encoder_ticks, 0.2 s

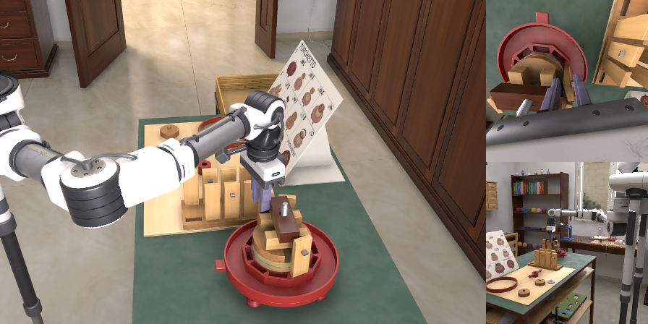R joints 51 97 -87 95 97 -92 20, 775 -31 165, 1 -1 -100, -41 91 -1, 24. Torso joints 643. Base. Camera 679 -900 858, 5 83 -56, 100 -5 2
2630,3152,1060,3132,3147,998,2280,24,643,0,0,2048

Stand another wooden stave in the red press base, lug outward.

2630,3156,1065,3130,3151,993,2279,24,643,0,0,2048
